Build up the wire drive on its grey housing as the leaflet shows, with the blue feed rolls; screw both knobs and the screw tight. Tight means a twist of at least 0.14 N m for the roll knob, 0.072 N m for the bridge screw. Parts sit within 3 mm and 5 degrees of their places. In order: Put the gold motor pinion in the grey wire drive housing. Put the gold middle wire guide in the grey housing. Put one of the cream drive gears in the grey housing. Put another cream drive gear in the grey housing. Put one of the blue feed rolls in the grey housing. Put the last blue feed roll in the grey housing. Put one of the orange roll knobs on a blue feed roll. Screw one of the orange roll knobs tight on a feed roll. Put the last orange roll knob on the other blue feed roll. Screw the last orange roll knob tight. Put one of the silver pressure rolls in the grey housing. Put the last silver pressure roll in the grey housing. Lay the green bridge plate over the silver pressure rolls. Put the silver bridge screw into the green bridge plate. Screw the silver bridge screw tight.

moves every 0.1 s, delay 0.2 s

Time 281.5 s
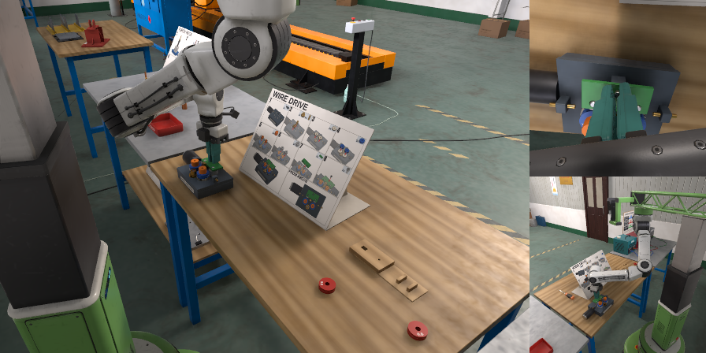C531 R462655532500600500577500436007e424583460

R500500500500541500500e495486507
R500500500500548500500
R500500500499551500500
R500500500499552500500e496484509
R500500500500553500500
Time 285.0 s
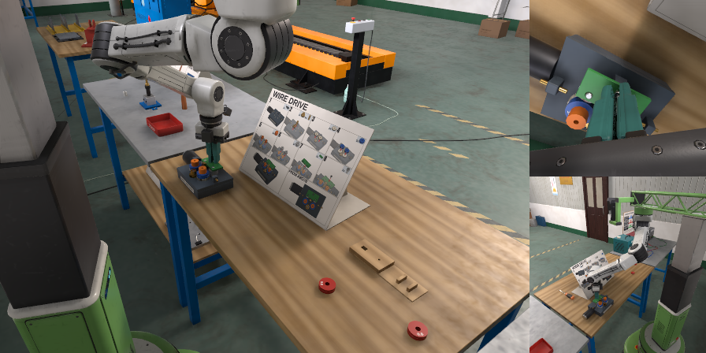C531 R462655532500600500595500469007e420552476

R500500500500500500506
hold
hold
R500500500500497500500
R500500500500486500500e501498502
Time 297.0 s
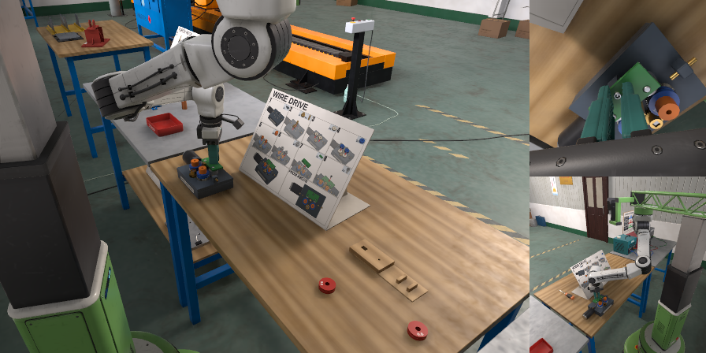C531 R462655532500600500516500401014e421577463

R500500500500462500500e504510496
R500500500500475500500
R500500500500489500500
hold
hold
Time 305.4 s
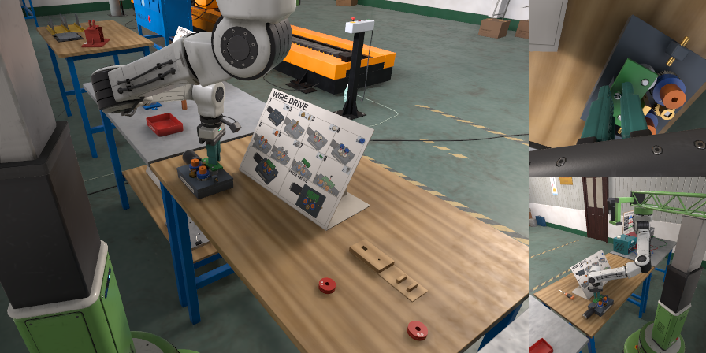C531 R462655532500600500487500401013e420573465

R499500500500448501500
R500500500500453501500e504512494
R500500500501462500500
R500499500501475500500
R500500500500489500500
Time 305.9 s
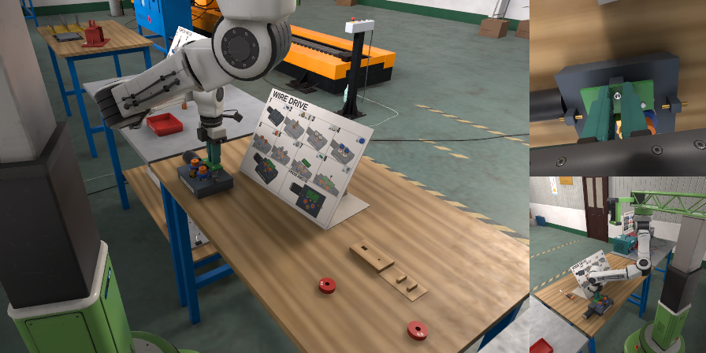C531 R462656532500600500568500426013e423580461

R500500500
hold
R500499500500501500487
hold
R500500500500500500500
hold
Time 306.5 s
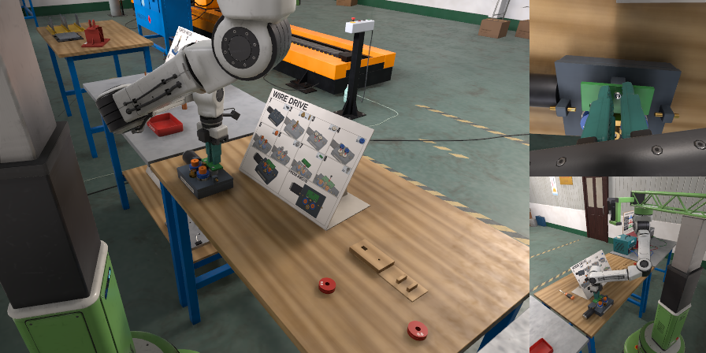C531 R462655532500600500574500433013e423581461

hold
hold
hold
hold
R500500500500514500500e497493502
R500500500500528500500
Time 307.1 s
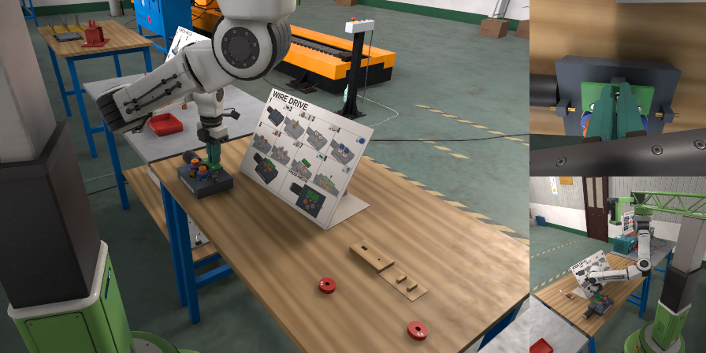C531 R462656532500600500574500433008e423581461

R500500500500540500500
R500500500500548500500e495485507
R500500500500551500500
R500500500500552500500
R500500500500552500500e497485508
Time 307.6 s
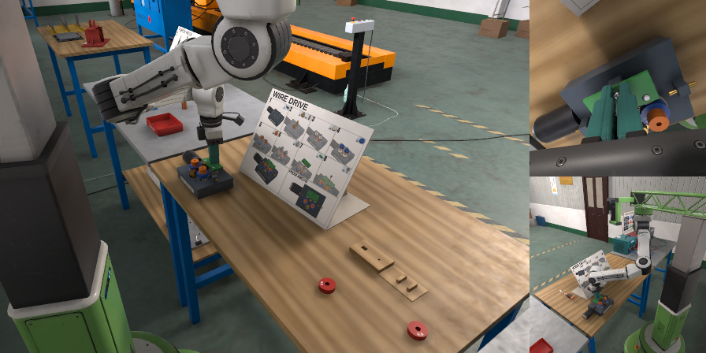C531 R462656532500600500510500400008e421575464

R500500500500552500500
R500500500499552501500
R500500500499552501500
R500500500500552500500e498486507
R500500500500552500500
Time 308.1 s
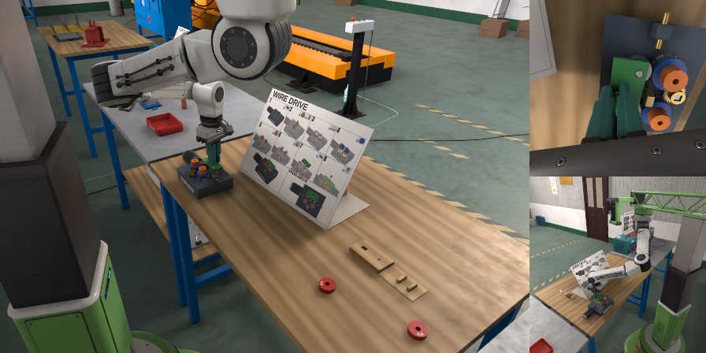C531 R462656532500600500424500435008e420568468

R500500500500553500500
R500500500499553500500
R500500500499552500500e500489506
R500500500500552500500
R500500500500552500500
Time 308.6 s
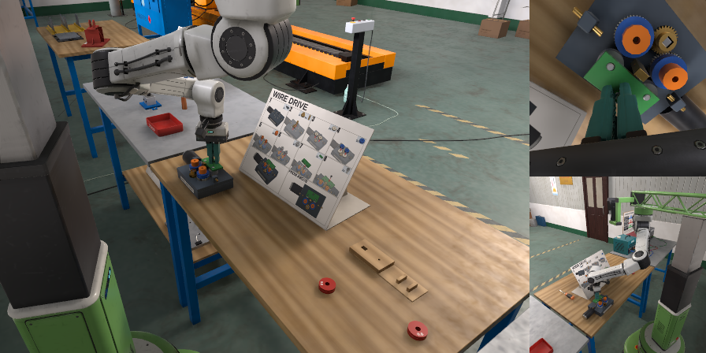C531 R462656532500600500403500526008e419562471

R500500500500552500500
R500500500500552500500e500490505
R500500500500552500500
R500500500500552500500
R500500500500552500500
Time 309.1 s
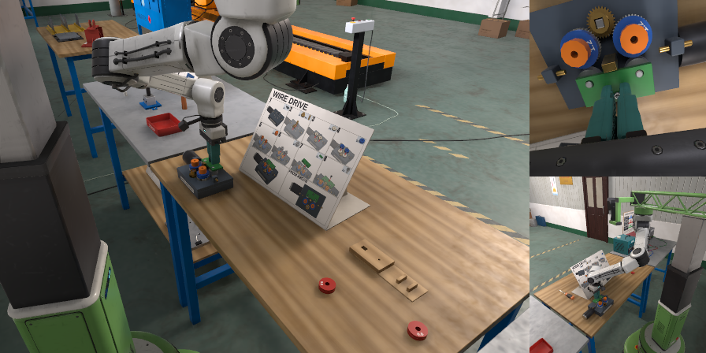C531 R462656532500600500466500594008e419558473

R500500500500552500500e501492505
R500500499500552500500
R500500499500553500500
R500500499499553500500
R500500500499552500500e502492506
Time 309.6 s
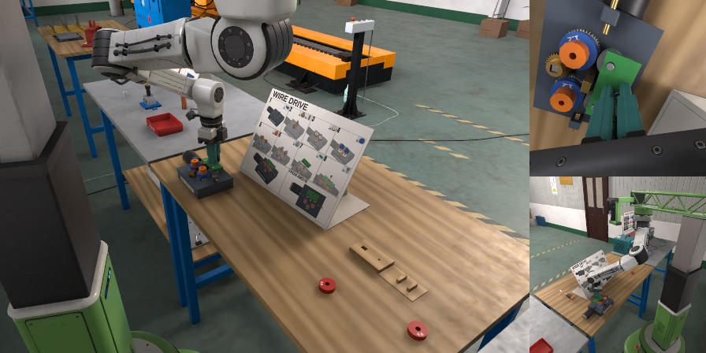C531 R462656532500600500550500586008e420555475

R500500500500552500500
R500500500500552500500
R500499499500550500500
R500499499500542500500
R500499499500532500500
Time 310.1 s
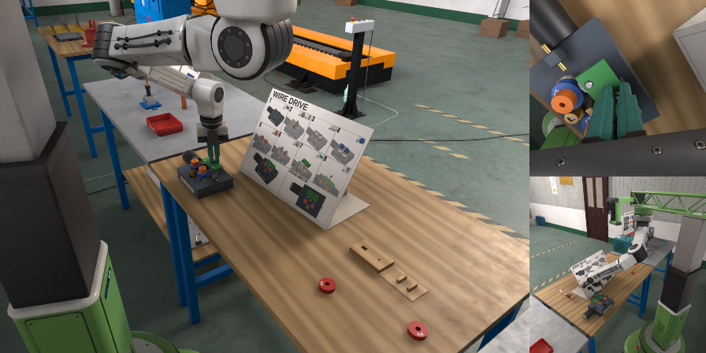C531 R462656532500600500600500499008e420552477

R500499499499518500500
hold
hold
hold
R500499499500500500514
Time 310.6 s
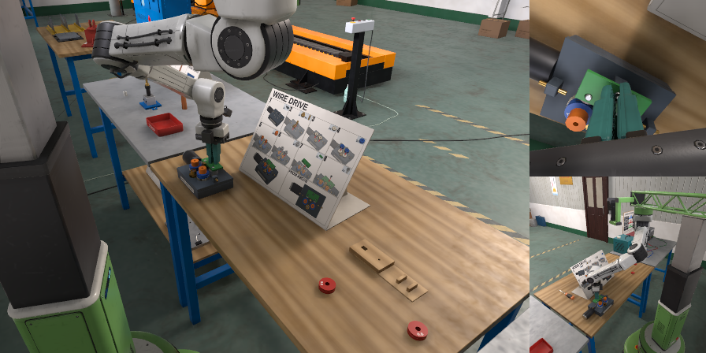C531 R462656532500600500595500469008e420552477

R500499499500500500506
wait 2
R499500500
hold
R500500500
hold
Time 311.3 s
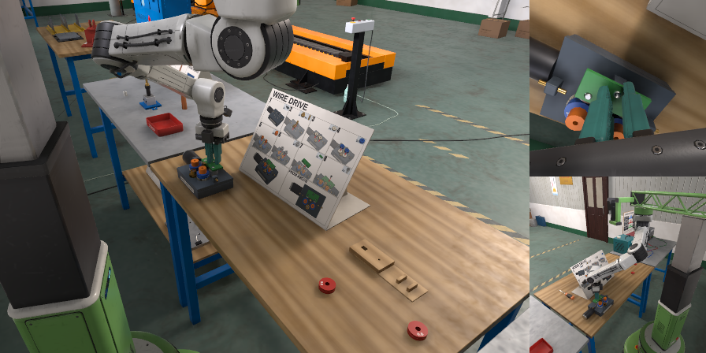C531 R462656532500600500595500469014e420552477

R500500500500492500500e501498502
R500500500500479500500
R500499500500466500500
R500499500500456500500
R500500500500450500500e500504499
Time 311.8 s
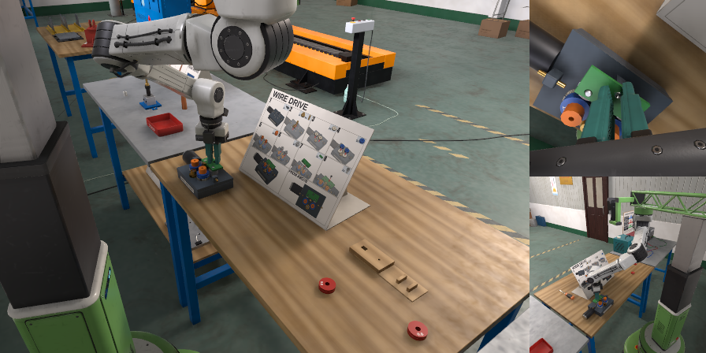C531 R462656532500600500600500497014e420552477

R500500500501448500500
R500500500501447501500
R500500500500447500500e500503499
R500500500500448500500
R500499500500448500500
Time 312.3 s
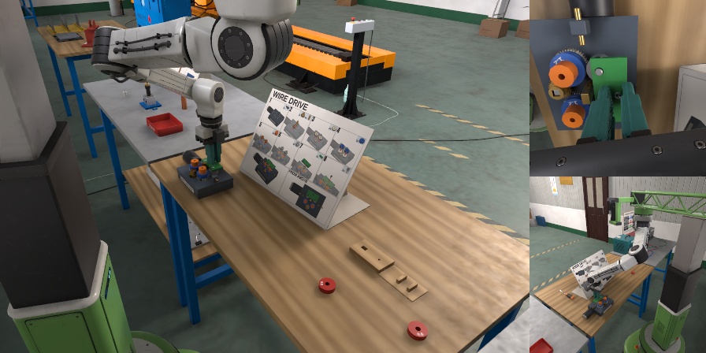C531 R462656532500600500568500573014e420554475

R501500499500447500500
R500500500500447500500
R500500500500448500500e500505498
R499499500500448501500
R500500500500448501500
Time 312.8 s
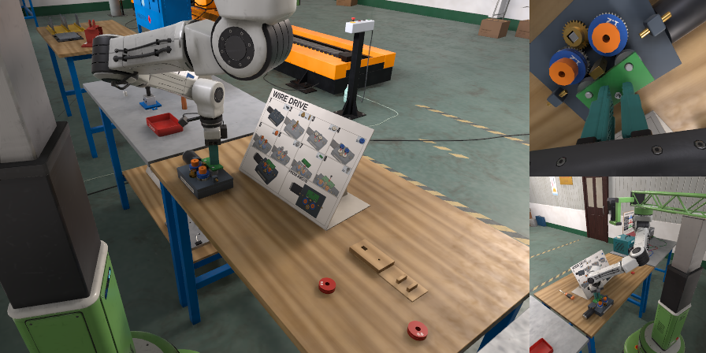C531 R462656532501600500468500595014e419557473

R501500500501447500500
R500500500501447500500e499508494
R500500500500448500500
R500500500500448500500
R500500499500447500500e500508495
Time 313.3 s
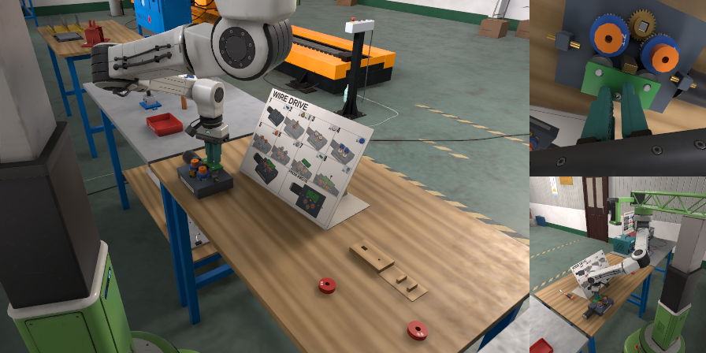C531 R462656532500600500404500528014e419562471

R500499499500447500500
R500499500500448500500
R500500500501448500500e501511494
R500500500501447500500
R500500500500447500500
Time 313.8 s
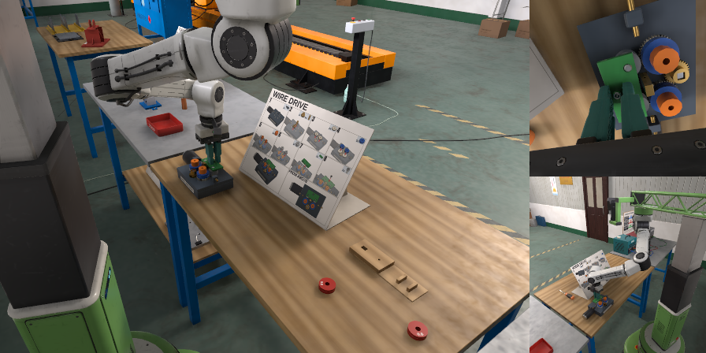C531 R462656532500600500423500436014e419567467

R500500500500448500500e502512495
R500500500500448500500
R500500500500447500500
R500500500500447500500e504513494
R500500500500448501500
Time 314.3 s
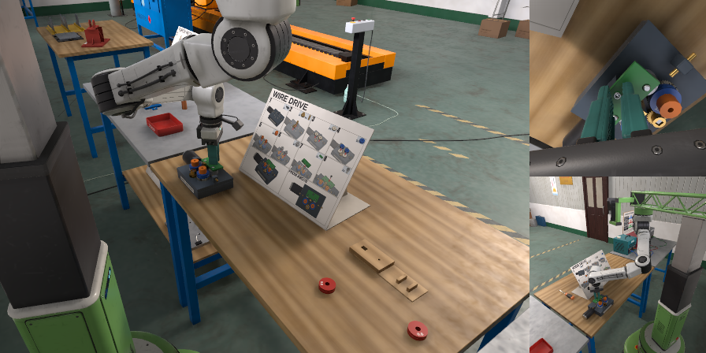C531 R462656532501600500510500400014e421575464

R500500500500453501500
R500499500501462500500e503510495
R500499500501476500500
R500500500500489500500
hold
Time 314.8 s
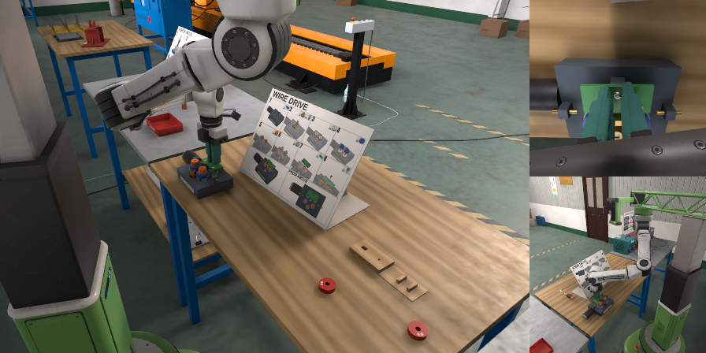C531 R461656532500600500575500434014e422580461

hold
R500500500500501500486
hold
hold
hold
hold
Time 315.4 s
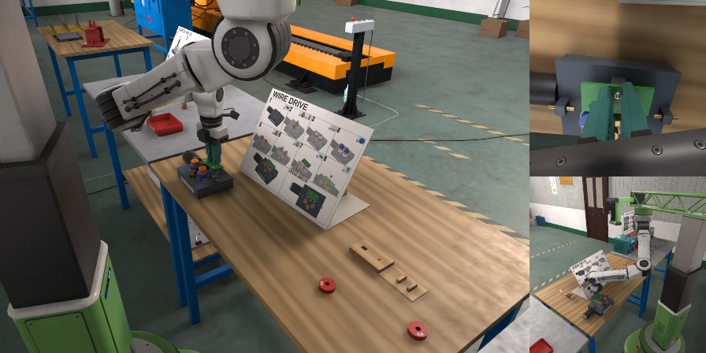C531 R462656532500600500577500436014e423580461

hold
hold
hold
R500499500500513500500
R500499500500528500500
R500499500500541500500e496487506
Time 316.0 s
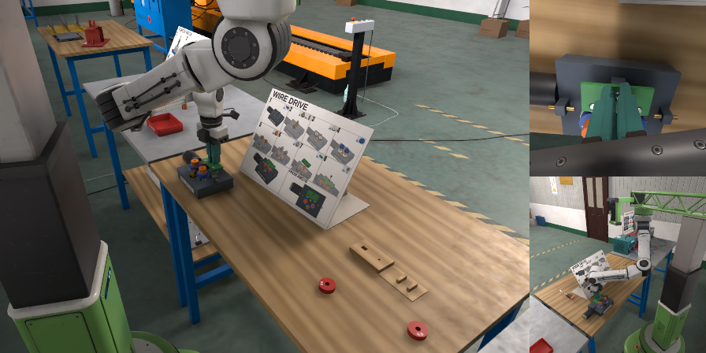C531 R462656532500600500572500430008e422580462

R500499500500548500500
R500499500500551500500e495483508
R500499500500552500500
R500499500500553500500
R500499500500553500500e498486508
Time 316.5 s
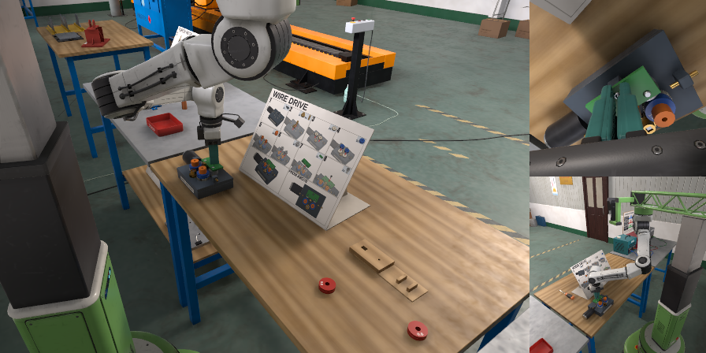C531 R462656532500600500494500400008e420573465

R500499500500553500500
R500499500500552500500
R500499500500552501500e499488507
R500499500500553501500
R500499500499553500500
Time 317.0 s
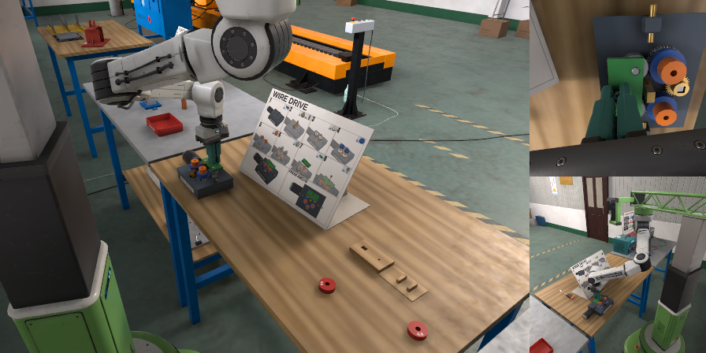C531 R462656532501600500419501441008e419568467

R500499500499552500500e500489507
R500499500500553500500
R500499499500553500500
R500499499500553500500e500489506
R500500500500553500500
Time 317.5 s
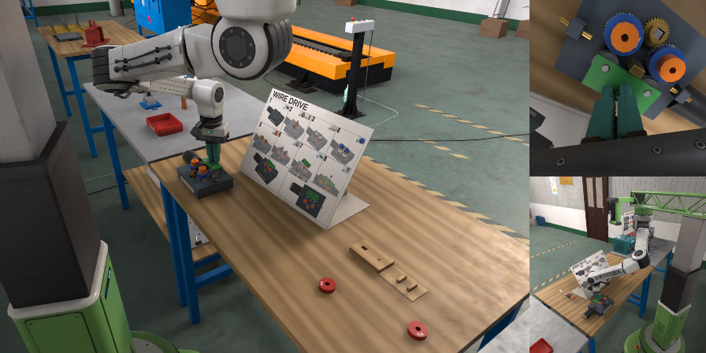C531 R462656532500600500409500542008e419561471

R500500500500553500500
R500499500500552500500
R500499500500552500500e501491506
R500499500500553500500
R500499499500553500500
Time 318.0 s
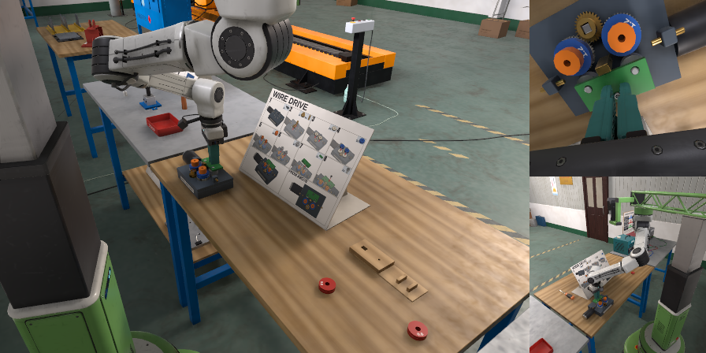C531 R462656532500600500484500599008e419557474

R500499500500553500500
R500500499499553500500e502492506
R500500499499553500500
R499500500500553500500
R499500500500552500500
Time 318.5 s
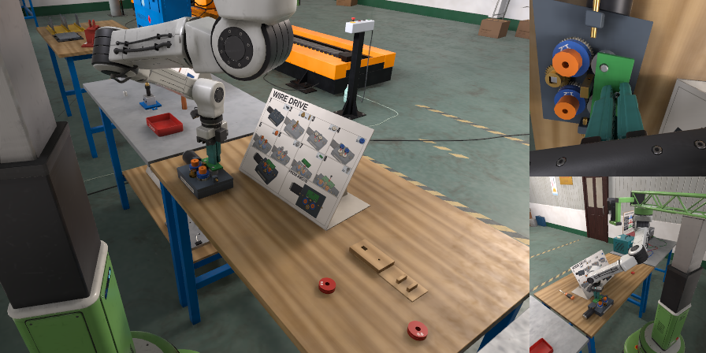C531 R462656532500600500566500575008e420554476

R500500500500552500500e501494503
R500500499500551500500
R500499500500543500500
R500499500500532500500
R500499500500518500500
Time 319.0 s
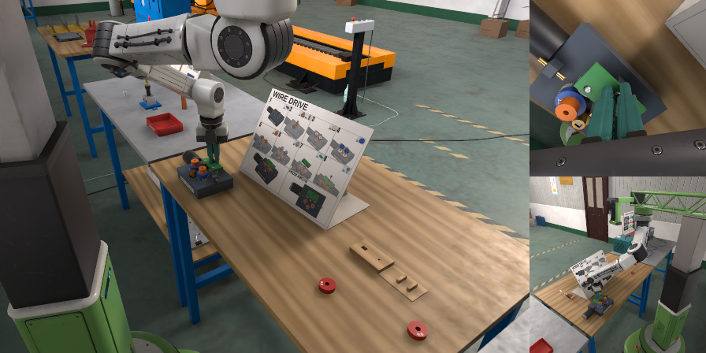C531 R462656532500600500599500485008e420551477

hold
hold
hold
R500500500500500500514
R500500500500500500506
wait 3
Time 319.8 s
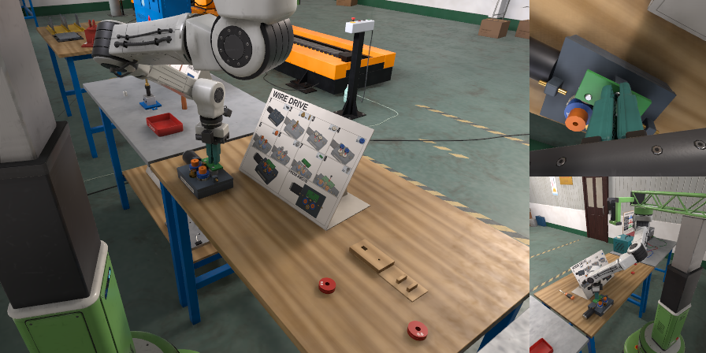C531 R462656532500600500595500469008e420551477

hold
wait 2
R500500500500479500500
R500500500500458500500e500501500
R500499499500449500500
R500499500500452500500
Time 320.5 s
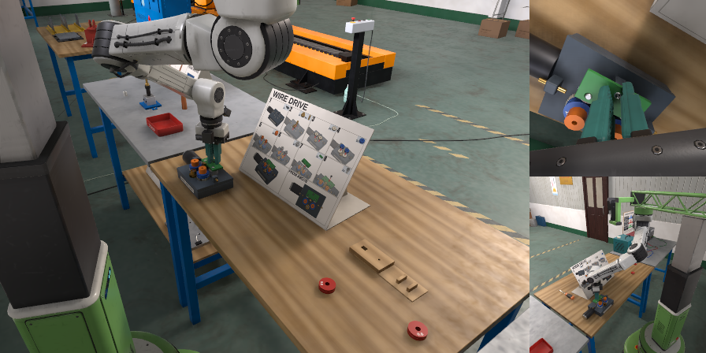C531 R462656532500600500599500490014e420552477

R500500500500469500500
hold
hold
R500500500500500500486
hold
